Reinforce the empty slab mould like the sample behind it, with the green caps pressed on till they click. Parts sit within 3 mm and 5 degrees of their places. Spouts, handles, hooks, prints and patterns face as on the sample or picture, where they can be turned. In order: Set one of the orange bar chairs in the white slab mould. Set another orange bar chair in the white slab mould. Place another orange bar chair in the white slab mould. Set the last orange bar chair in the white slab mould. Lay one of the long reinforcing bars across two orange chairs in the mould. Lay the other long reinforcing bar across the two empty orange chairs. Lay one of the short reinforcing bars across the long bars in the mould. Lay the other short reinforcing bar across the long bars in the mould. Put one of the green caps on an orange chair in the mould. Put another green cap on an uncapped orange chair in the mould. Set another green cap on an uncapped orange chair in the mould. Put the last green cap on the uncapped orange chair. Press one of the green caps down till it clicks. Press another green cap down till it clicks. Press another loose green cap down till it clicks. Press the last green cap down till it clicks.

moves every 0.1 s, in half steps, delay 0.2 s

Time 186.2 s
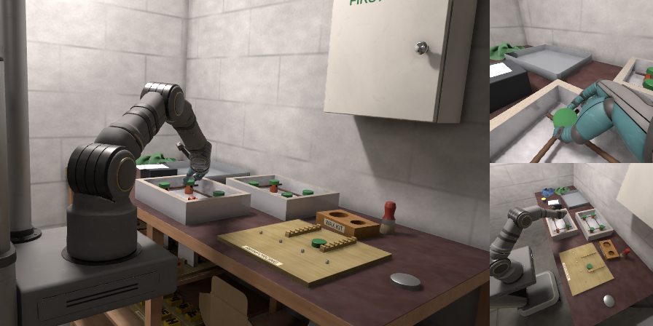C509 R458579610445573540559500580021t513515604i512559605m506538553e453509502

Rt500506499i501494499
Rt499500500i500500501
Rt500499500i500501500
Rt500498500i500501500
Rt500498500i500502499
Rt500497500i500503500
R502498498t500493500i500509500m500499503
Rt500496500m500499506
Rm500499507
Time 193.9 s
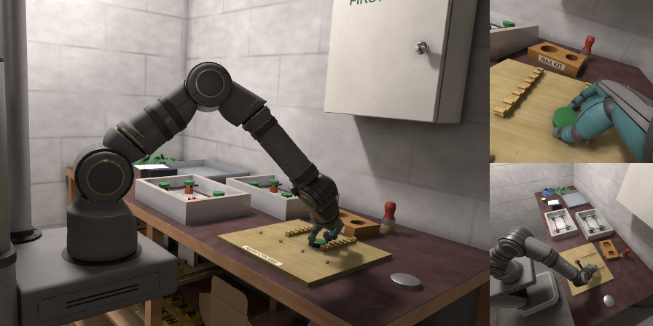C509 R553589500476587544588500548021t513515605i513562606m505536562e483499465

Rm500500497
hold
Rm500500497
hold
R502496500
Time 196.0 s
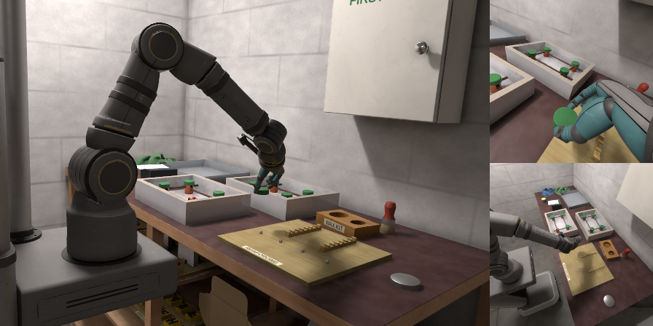C509 R515564529464587534568500573020t513516605i512561605m505537554e456482464

R377506594500468500500
R379512594502470500500
R386524586502476500500
R400536576500484500500
R427544554500490502500
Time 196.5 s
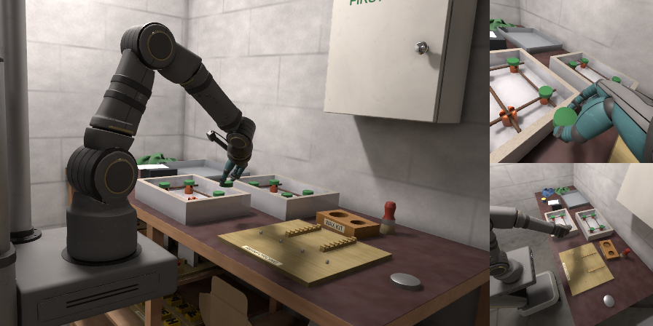C509 R490564548458587525551500586020t513516605i512561605m505537554e452481467

R454544535
R479532516
hold
hold
hold
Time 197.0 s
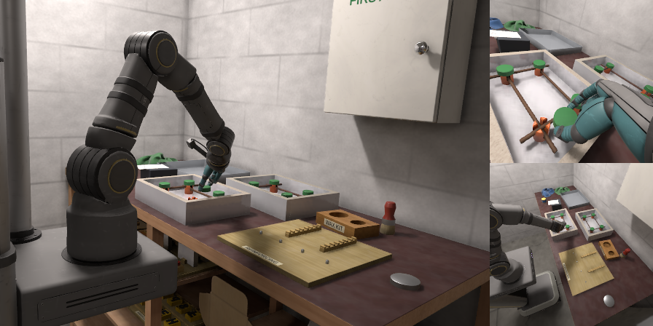C509 R475572559455587522544500590020t513516605i512561605m505537554e452484474

hold
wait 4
R484504501
R466510504
R454520506500502502500e500500500
R457528508
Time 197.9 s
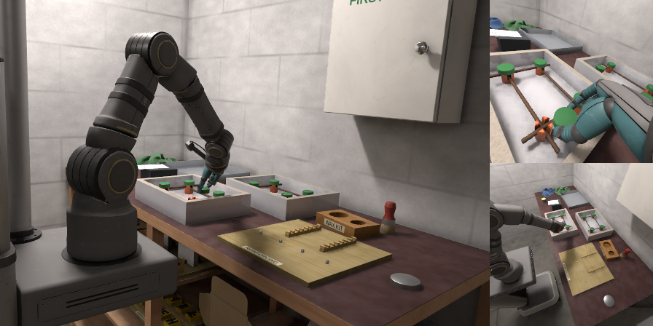C509 R474573559455587522544500590020t513516605i512561605m505537554e453484474

R470532504
R484530503
R494522501
hold
hold
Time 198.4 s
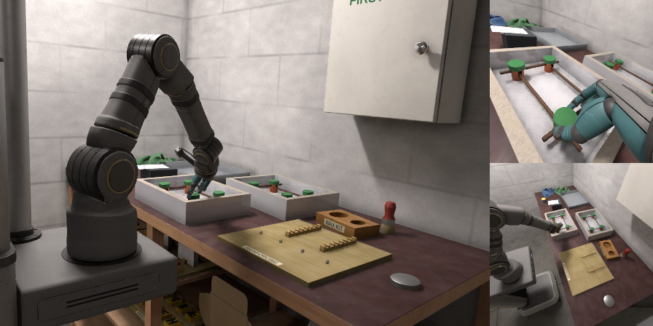C509 R467579560455586523545500589020t513516605i512561605m505537554e453485475

R502502498
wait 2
Rt500506499i501494499
Rt499500500i500499500
Rt500499500i500501500
Rt500498500i500501500
Rt500498500i500502500
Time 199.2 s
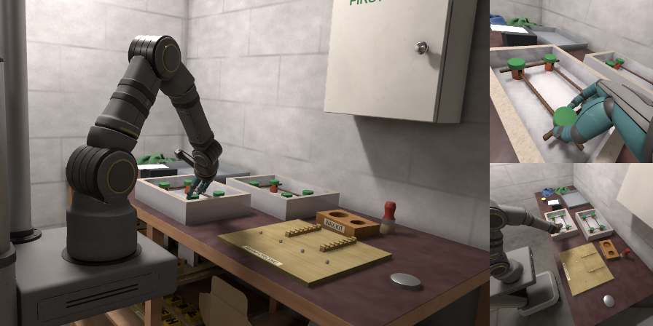C509 R467579560455586523545500589022t513515605i513562605m505537554e454485476

Rt500497500i500503500
Rt500493500i500508500m500499503
Rt499495500m500500505
Rm500500505
Rm500500505
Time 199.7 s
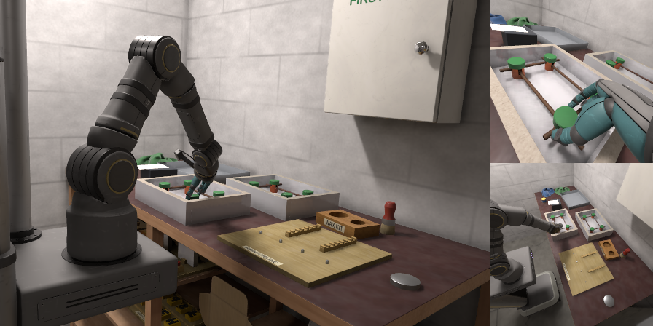C509 R467580560455586523545500589030t513510605i513568606m505537555e454485476

R502492500m500500504
R502478500502498498500
R500470500504492491500
R500470500507486484500m500500501
R498476498512480475500
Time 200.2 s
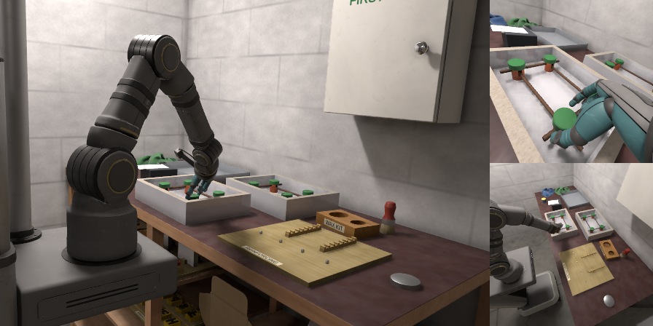C509 R467578560455586523545499590033t513508605i513571605m505537562e453485475

R498480498515474471500
R498480498516472466500
R500480498516470465500
R500482498518470464500
R500482498518470464500
